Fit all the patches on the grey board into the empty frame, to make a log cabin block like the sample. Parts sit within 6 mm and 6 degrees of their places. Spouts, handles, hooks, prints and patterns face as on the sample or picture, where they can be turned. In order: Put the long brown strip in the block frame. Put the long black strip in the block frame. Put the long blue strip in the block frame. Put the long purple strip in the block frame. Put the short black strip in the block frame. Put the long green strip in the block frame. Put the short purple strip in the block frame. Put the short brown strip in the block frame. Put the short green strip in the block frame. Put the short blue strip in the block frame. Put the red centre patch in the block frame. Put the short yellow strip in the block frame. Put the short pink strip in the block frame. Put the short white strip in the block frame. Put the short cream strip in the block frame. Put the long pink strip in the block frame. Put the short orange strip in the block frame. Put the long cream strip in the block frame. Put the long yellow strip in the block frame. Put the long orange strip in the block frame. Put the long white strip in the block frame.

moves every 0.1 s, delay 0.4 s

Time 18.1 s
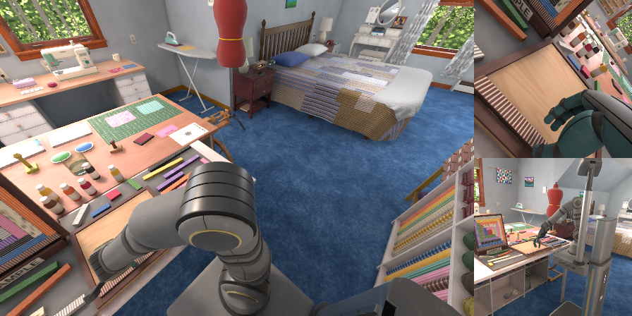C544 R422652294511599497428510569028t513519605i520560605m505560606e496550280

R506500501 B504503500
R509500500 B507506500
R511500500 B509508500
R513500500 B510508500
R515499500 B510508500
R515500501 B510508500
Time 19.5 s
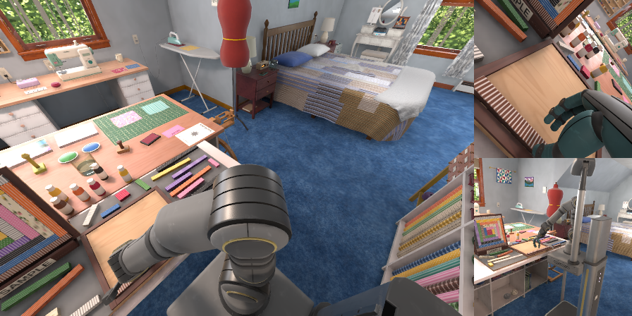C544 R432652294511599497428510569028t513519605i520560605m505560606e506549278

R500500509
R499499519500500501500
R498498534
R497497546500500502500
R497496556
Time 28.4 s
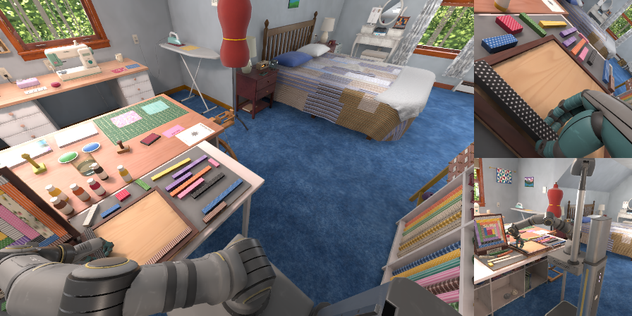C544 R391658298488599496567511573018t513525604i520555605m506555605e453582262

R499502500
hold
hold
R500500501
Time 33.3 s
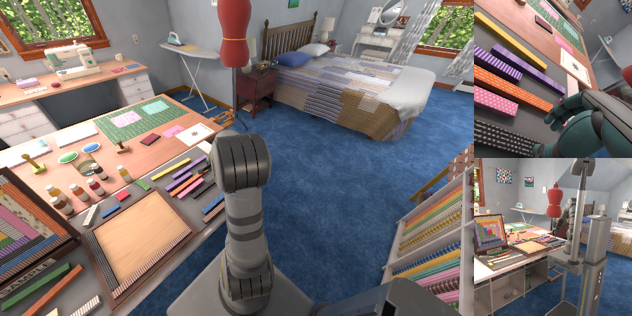C544 R480650383501600497455503589028t513519604i520560606m506560605e506554303

R555502507501484500500
R542502504501487500500
R529501502500490500500
R515501501
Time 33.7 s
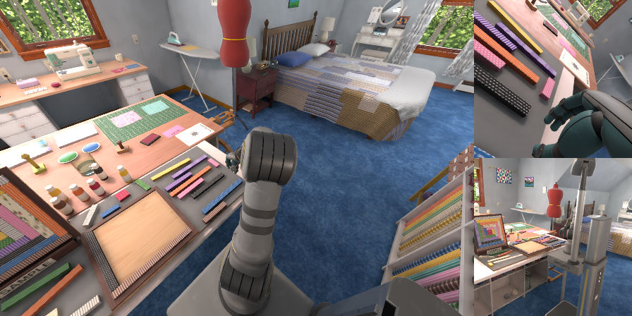C544 R502651388500600499437501578028t513519604i520560606m506560605e517557307

hold
hold
hold
hold
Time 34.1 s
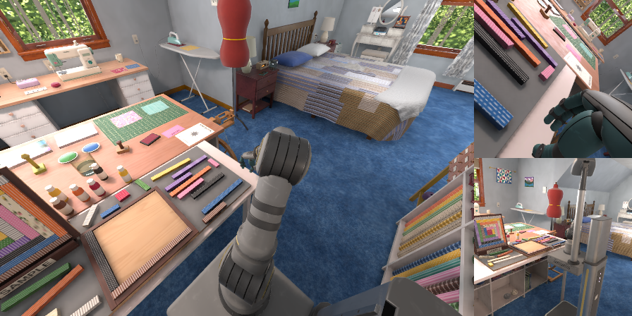C544 R515652389500600500427500568028t513519604i520560606m506560605e523560311

hold
R499500500
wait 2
R499500500
B500505500
B500518500
B500533500
B500547500
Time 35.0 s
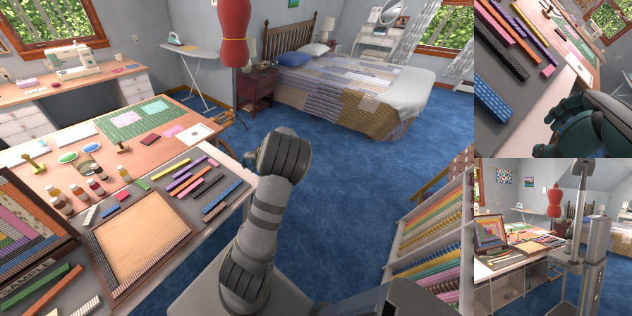C544 R515652389500600500427500568028t513519604i520560606m506560605e523560311

B500555500
B501559499
B501557499
B500550500
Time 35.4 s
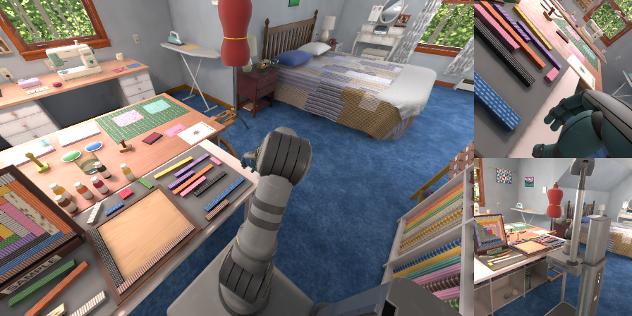C544 R515652388500600500427500568028t513519604i520560606m506560605e521560308

B500538500
B500523500
hold
hold
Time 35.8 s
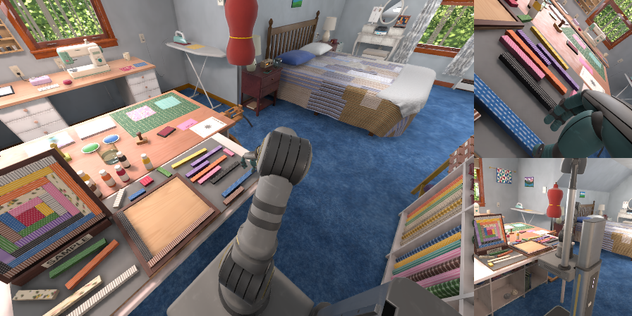C544 R515652389500600500427500568028t513519604i520560606m506560605e522560309

hold
hold
hold
R500506502
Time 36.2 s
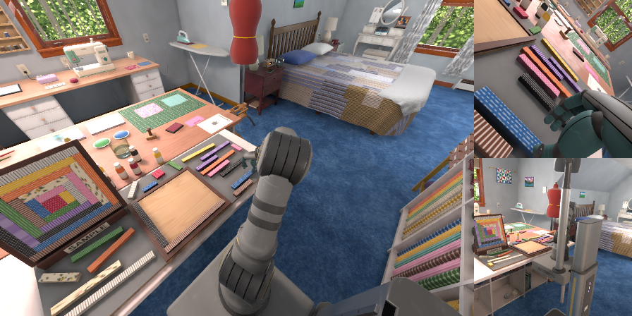C544 R515652389500600500427500568028t513519604i520560606m506560605e524560311

R501512504
R501517505
R501517504
R501516502
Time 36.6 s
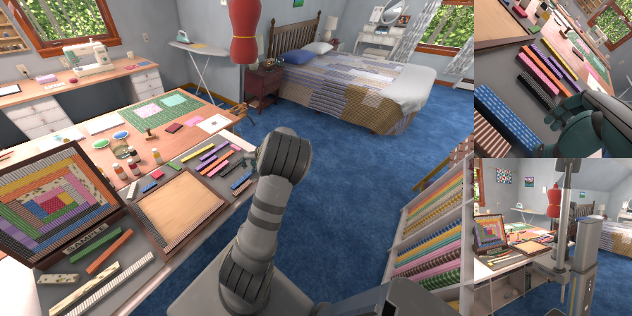C544 R515652389500600500427500568028t513519604i520560606m506560605e524560311

R500514501
R500511500
R499508500
hold
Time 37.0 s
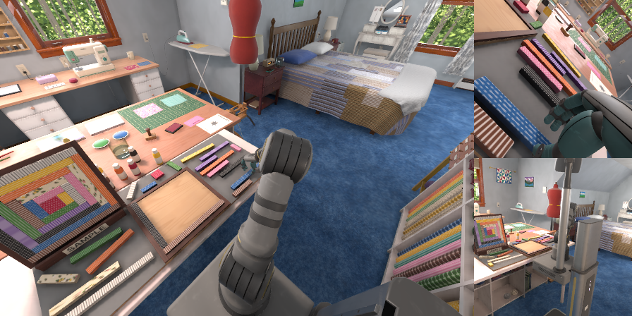C544 R515658390500600500427500568028t513519604i520560606m506560605e526563314

hold
hold
hold
hold
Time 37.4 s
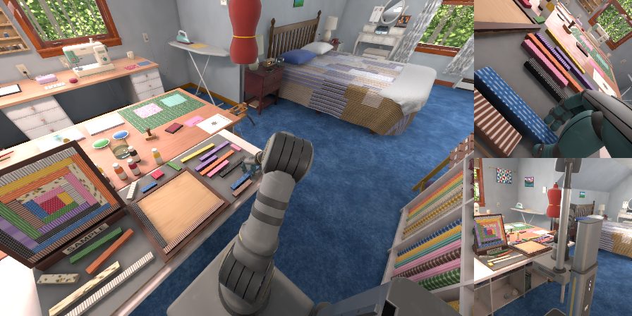C544 R516662390500600500427500568028t513519604i520560606m506560605e527564316

hold
R501499500
hold
hold
R499500501
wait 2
R500500500t500505500i500494500m500495500
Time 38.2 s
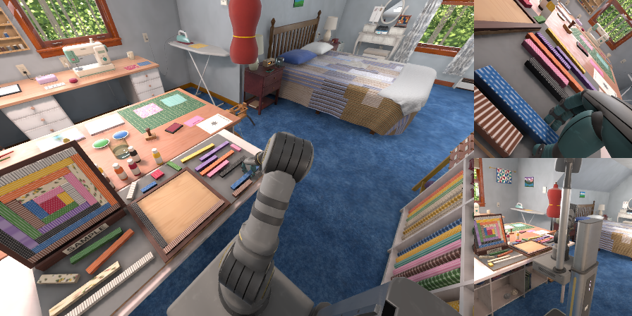C544 R516662390500600500427500568028t513519604i520560606m506560605e527564316

R500501500
Rt500505500i500494500m500495500
Rt500502500i500498500m500496500
Rt500503499i500497499m500498499
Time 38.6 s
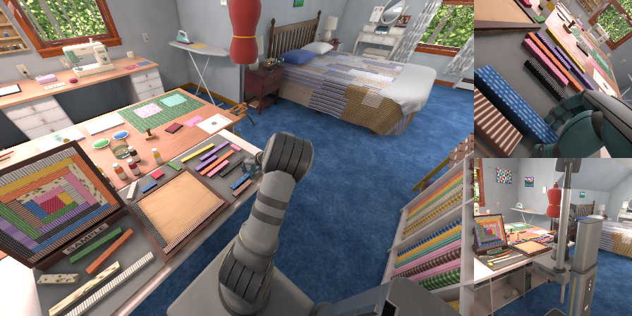C544 R516662390500600500427500568026t513520604i520558606m506559605e527564316

R499498500t500508498i499496498m499497498
R499489500t501511497i499494498m499496498
R498478500
R492472497499500499500m500495499
R484473493498500497500
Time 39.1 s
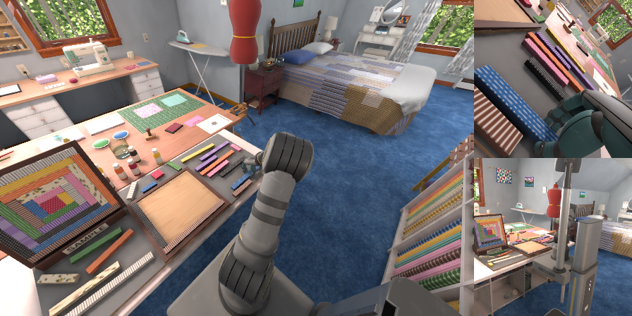C544 R516662390500600500427500568019t513523604i520554605m506554605e527564316

R472480487496500496500
R462488481495500495500
R454494475495500495500
R450496471495500494500
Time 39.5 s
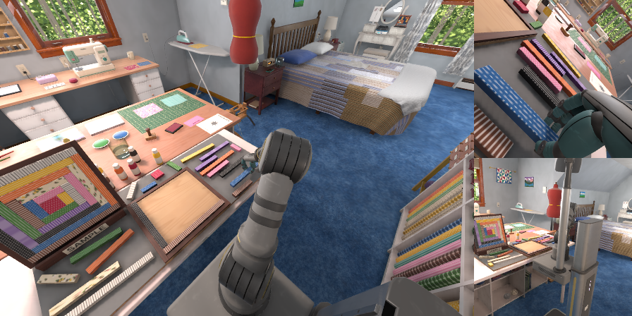C544 R513654389501600499427502568018t513524604i520554605m505554605e523560312

R449496467494500494500
R450497465494500494500
R453498463494500495500
R456499461494500495500
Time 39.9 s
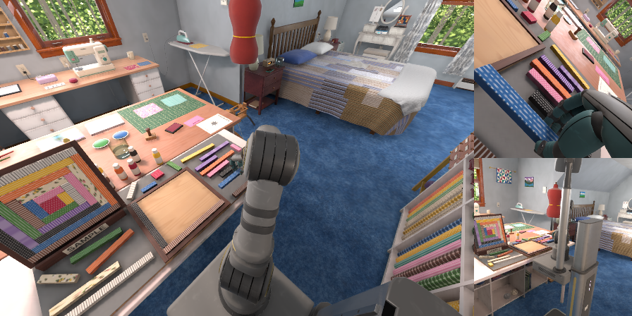C544 R499650380508599493428511568018t513523604i520554605m505554605e514555305

R458500458494500494500
R460502456494500494500
R462503454494500494500
R465504453494500495500
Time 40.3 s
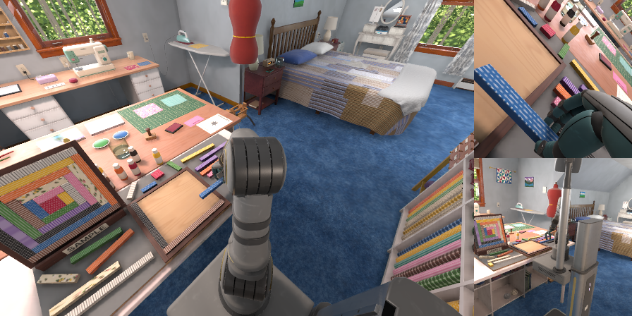C544 R481649367515598486429521567018t513523604i520554605m505554605e507551296

R469504454494500495500
R473505457494501495500
R480506465495501495500
R486506475496500496500
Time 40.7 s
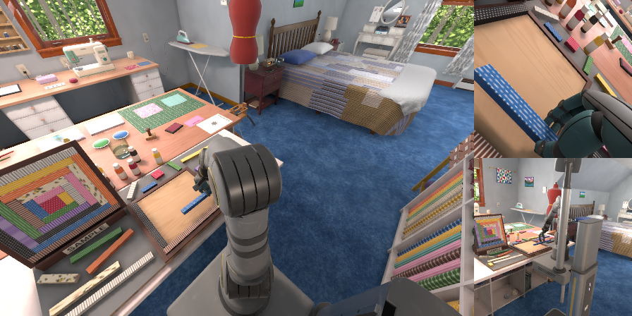C544 R468650350523595479431531565018t513523604i520554605m505554605e503550288

R493505487
R497502495
hold
hold
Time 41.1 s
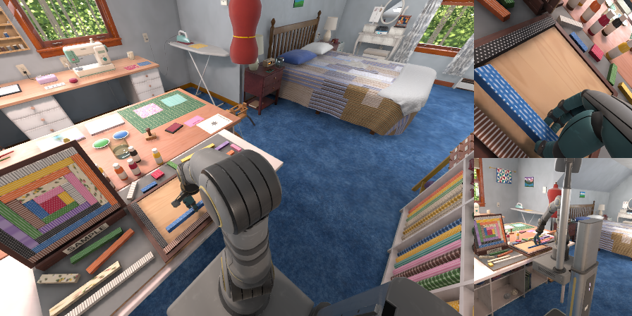C544 R460652336529592474433539563018t513523604i520554605m505554605e502550285

R500500501
hold
hold
hold
R500500501
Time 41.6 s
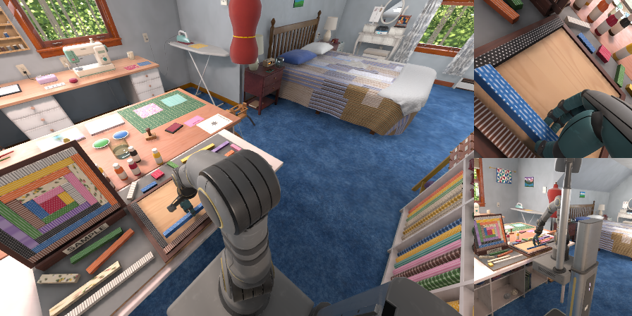C544 R459653334529592473433540563018t513523604i520554605m505554605e502550285

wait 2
R501509502
R502518503500499499500
R503519500
R503512497
R501505493
R499502491
hold
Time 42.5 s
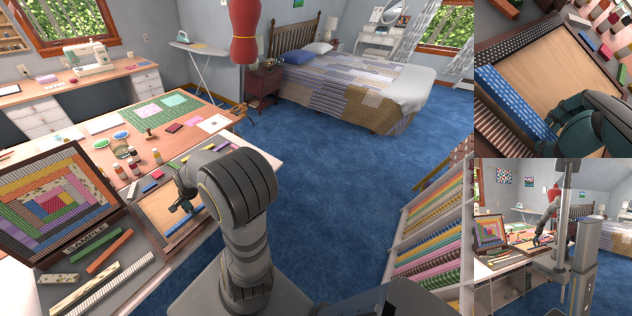C544 R460657335530592473433540562018t513523604i520554605m505554605e501550289

R499500497
hold
hold
hold
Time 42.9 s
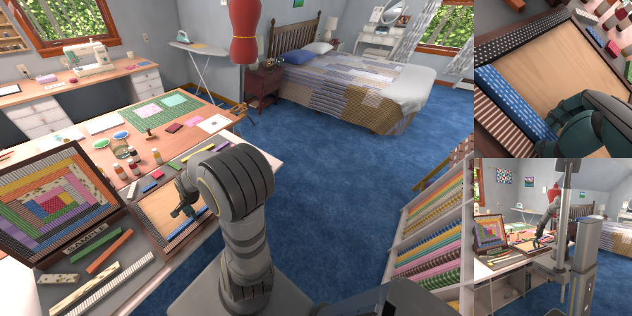C544 R460659332530592473433540562018t513523604i520554605m505554605e501550289

Rt500505499i500497500m500497499
Rt500499500i500499500m500499500
Ri500501500m500501500
Rt500499500i500502500m500502500
Rt500498500i500503500m500503500
Rt500497500i500503500m500503500
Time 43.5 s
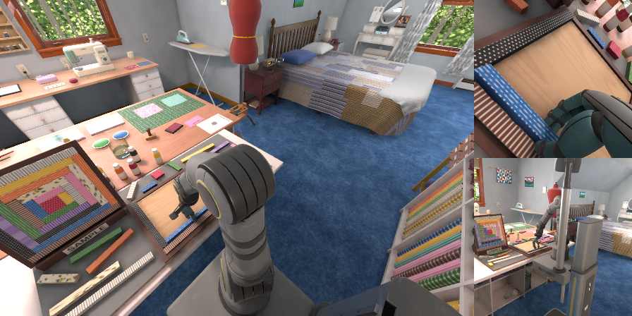C544 R460659332530592473433540562018t513523604i520554606m506554606e501550288

Ri500504500m500503500
hold
Ri500504500
hold
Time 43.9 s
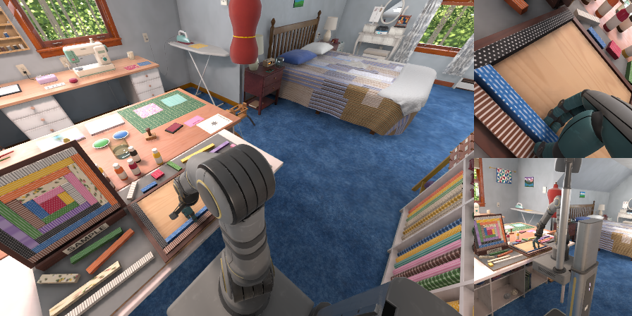C544 R460659332530591473433540562023t513521604i520556606m506557606e501550288

R500494501i500503500
R499484501
R500479505m500501500
R501481512501500501500i500499500
R503487525502500503500
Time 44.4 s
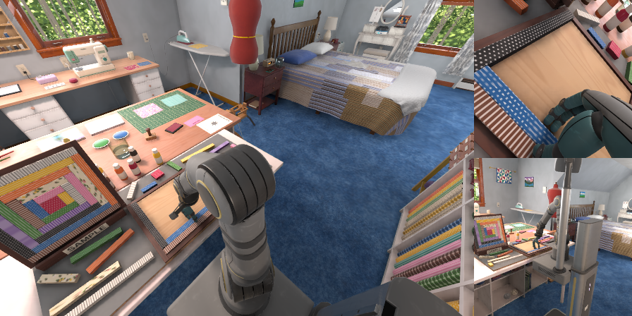C544 R460659332530591473433540562028t513519604i520560605m506559606e501550288

R504492538504500504500
R506495550505500505500
R507496558505500505500
R507496563505500506500
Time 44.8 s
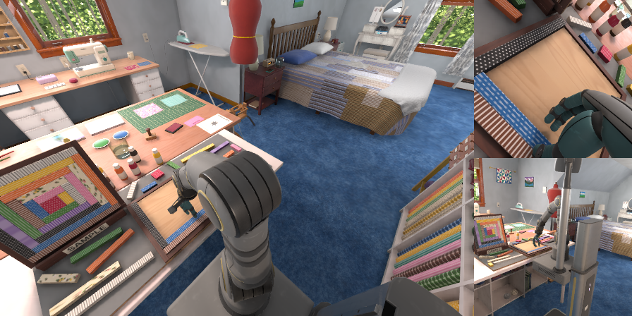C544 R460652336529592474432539563028t513519604i520560605m506560606e502549285

R507496565505500506500
R507497565505500505500e507513540
R507498564505500505500
R507499564505500506500
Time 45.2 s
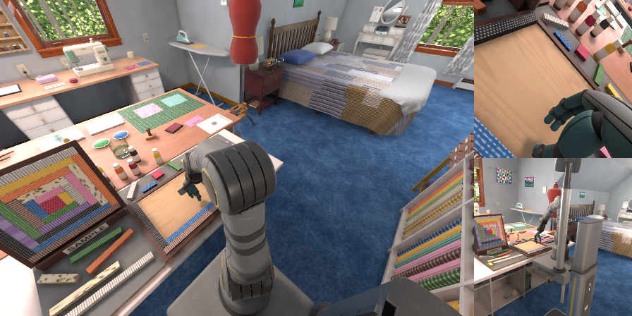C544 R462650355523595480430531564028t513519604i520560605m506560606e502551295

R507500564506500506500
R507501565506500506500
R507502564506500505500
R507502564505500505500
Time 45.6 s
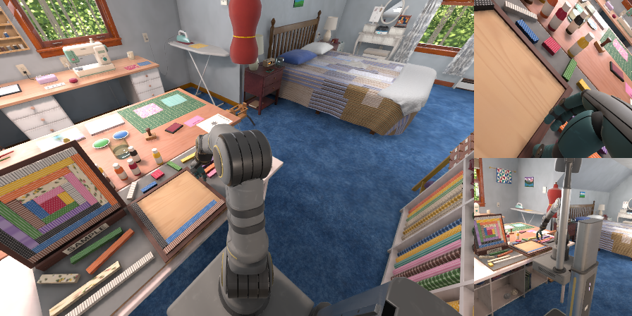C544 R464650379516598485428522566028t513519604i520560605m506560606e505557310

R507503564505500505500
R506504562505500506500
R505504557506500506500
R504507548506500505500
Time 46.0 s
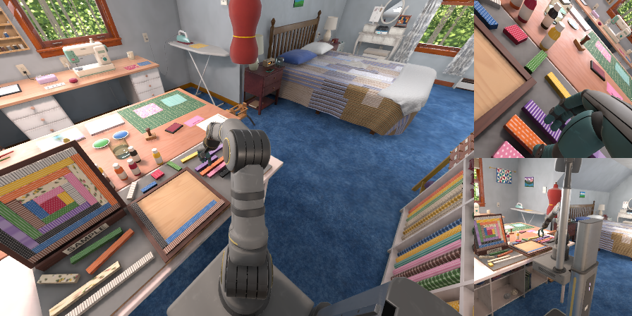C544 R467650403510599491427513567028t513519604i520560605m506560606e507568324

R503512536505500504500
R501513523503500503500
R500509511
hold
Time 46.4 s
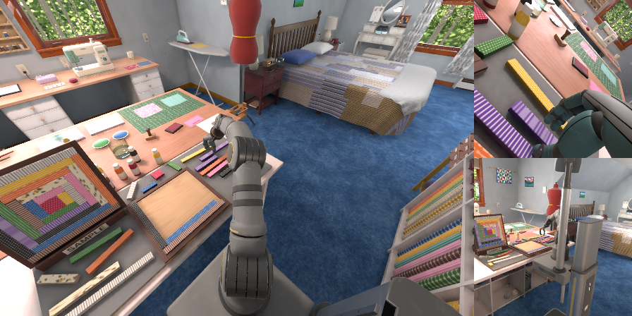C544 R469652424503600497426504567028t513519604i520560605m506560606e507584336

R499500500
hold
hold
hold
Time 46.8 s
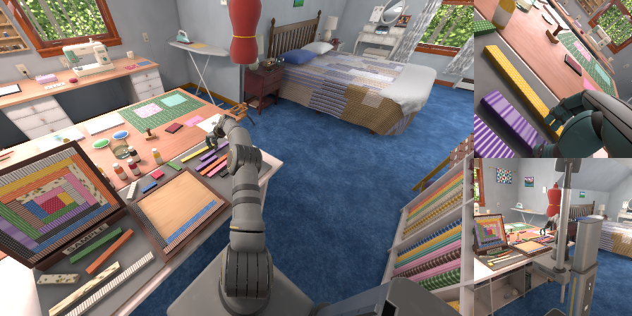C544 R469656430500600499426501567028t513519604i520560605m506560606e507592340

hold
R500499499
hold
hold
R499500499
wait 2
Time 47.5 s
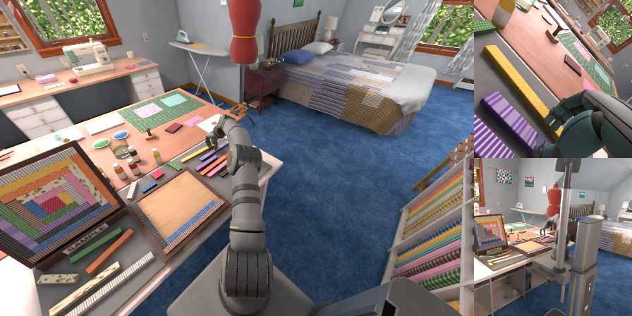C544 R469655430500600500426500567028t513519604i520560605m506560606e507591340

R498505497500501500500
R497511495
R497515495
R499514498
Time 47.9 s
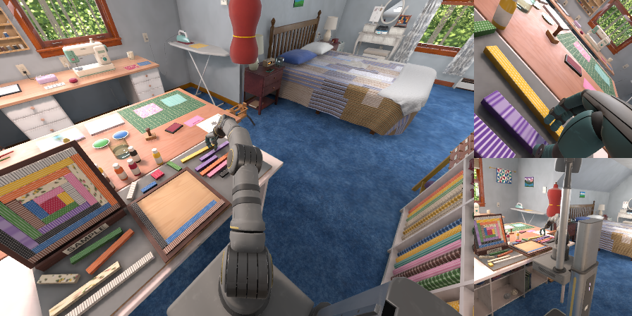C544 R469655430500600500426500567028t513519604i520560605m506560606e507591340

R500511500
R500507500
R500504500
hold
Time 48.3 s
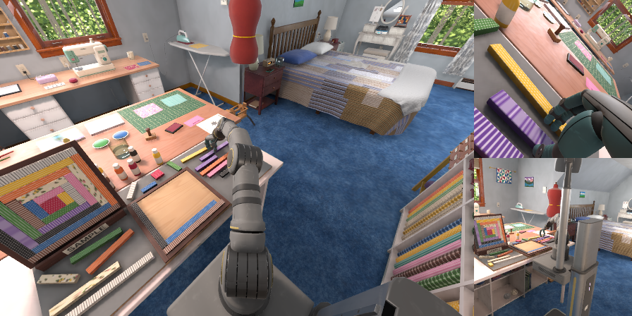C544 R468659428500600500427500568028t513519604i520560605m506560606e507591340

hold
hold
R499500500t500505500i500495500m500494499
R499501500m500494500
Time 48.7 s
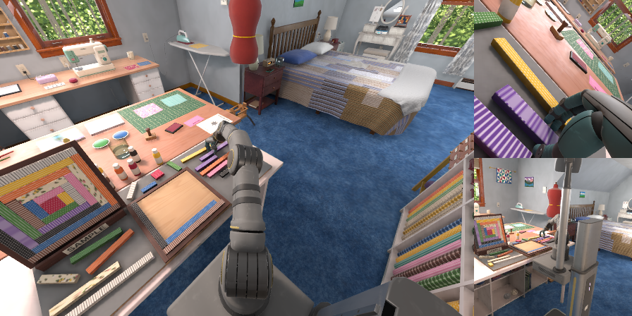C544 R468662428500600500427500568028t513519604i520560605m506560606e507592340

Rt500505500i500495500m500494500
R500500500t500504500i500496500
Rt500503499i500499500m500499499
R500498500t500507498i499498499m500497498
R500489500t501510497i499496498m499495497
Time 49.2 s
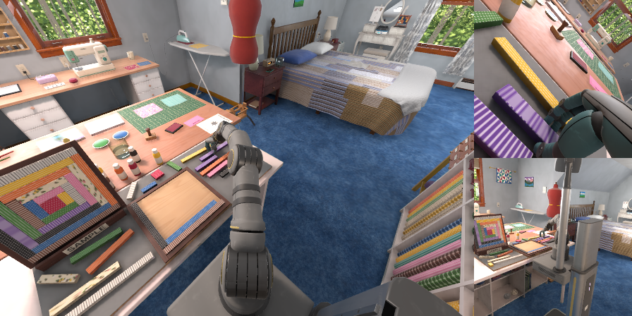C544 R468662428500600500427500568020t513522604i520556605m506555606e507592340

R499478499500501500500
R496471494500505500500t501510497i500495499m500494498
R492472487498509499500
R487481477497515497500
R482489468496519496500
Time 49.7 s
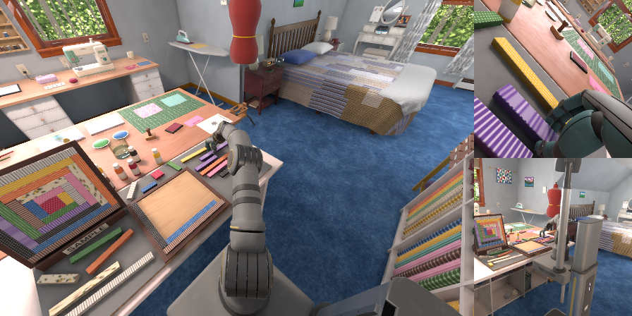C544 R468660428500600500427500568018t513524604i520555605m505554605e507590339

R478495460496522496500
R476495456495522497500
R474496454495522498500
R474496454494522498500
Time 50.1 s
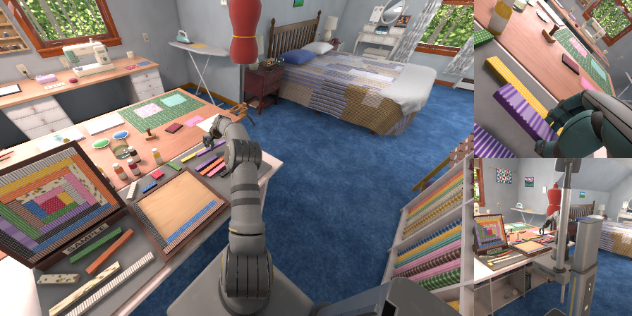C544 R465652423502600497436503577018t513524604i520554605m506554605e502578333

R474497453494523498500
R474497453494523498500
R474498453494523498500
R474499454494522499500
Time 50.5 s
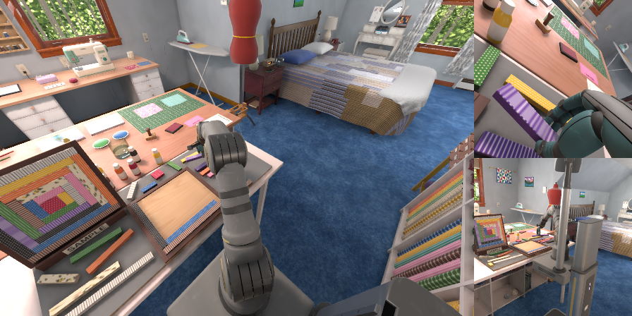C544 R456650406504599491460510591018t513524604i520554605m506554605e491567320

R474499454494522499500
R474500453494522500500
R474501453494523500500
R475502453494523501500
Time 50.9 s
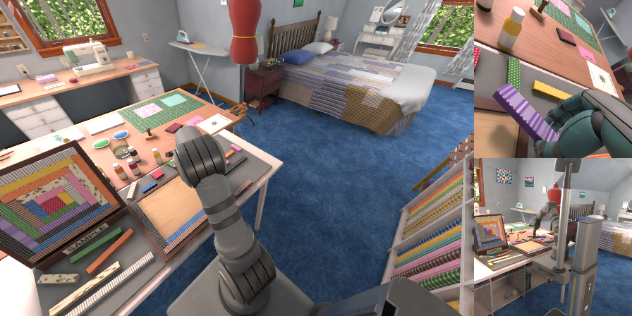C544 R447650389502598483488518598018t513524604i520554605m506554605e481562308

R475502454494523501500
R475502453494522502500
R475503453494522502500
R476504454494522503500
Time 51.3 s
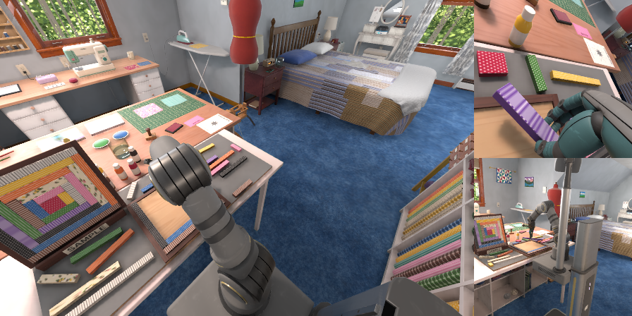C544 R438650372496597476515524596018t513524604i520554605m506554605e476561299

R478504457494522503500
R480504461494522503500
R485505469495519502500
R489506478496515502500
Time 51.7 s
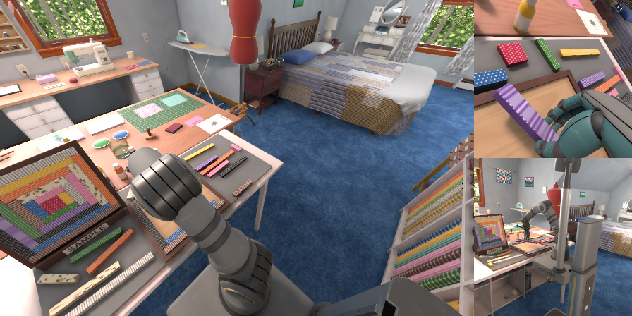C544 R428651354486595472540532586018t513524604i520554605m506554605e473560292

R494504489
hold
R500500500
hold
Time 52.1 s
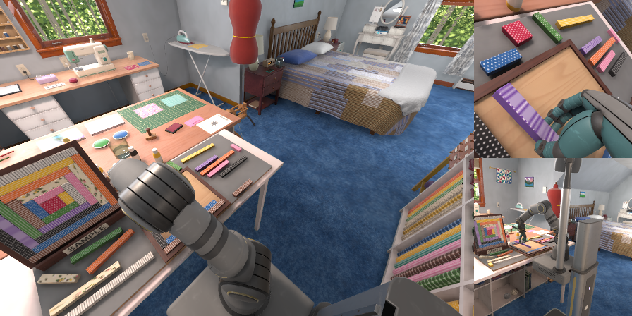C544 R421652341475592471560538570018t513524604i520554605m506554605e471561289

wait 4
R501499502
hold
hold
hold
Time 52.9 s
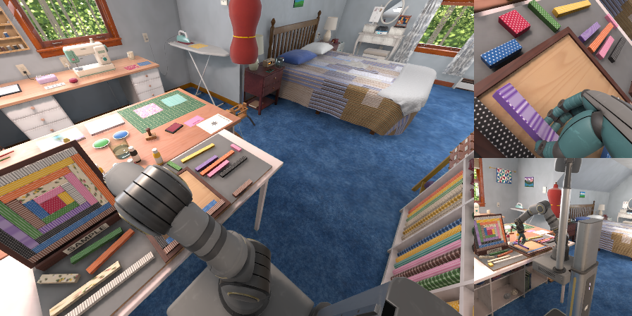C544 R420653339473592471563540567018t513524604i520554605m506554605e471561289

R500509500
R499517500499499501500
R498518498
R498511496
R500505492
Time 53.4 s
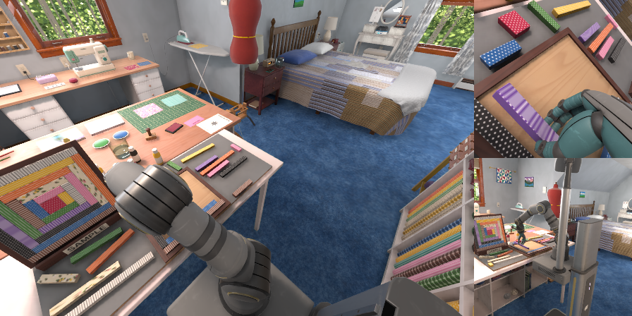C544 R420653339473592471562540567018t513524604i520554605m506554605e470561289

R503502491
R503501494
hold
hold
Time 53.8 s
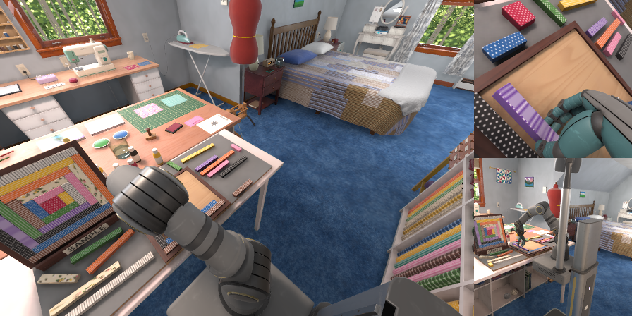C544 R419659338473591470562541567018t513524604i520554605m506554605e469563289

hold
Rt501505499i499497499m499497499
Rt499500500i500499500m500499500
Rt500499500i500501500m500501500
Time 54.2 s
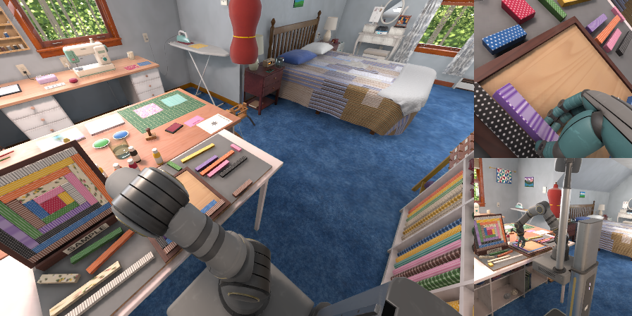C544 R420659336473591470562541567018t513524604i520554605m506554605e469562289

Rt500499500i500502500m500502500
Rt500498500i500503500m500503500
Rt500498500i500503500m500503500
Rt500498500i500503500
Rt500499500
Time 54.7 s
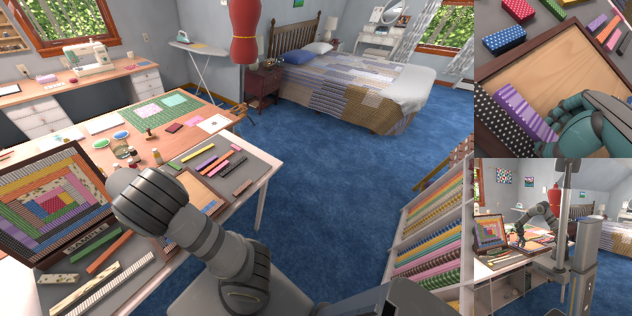C544 R420659336473591470562541567021t513522604i520555605m506555605e469562289

Ri500503500
hold
R501494500
R501484500i501502501
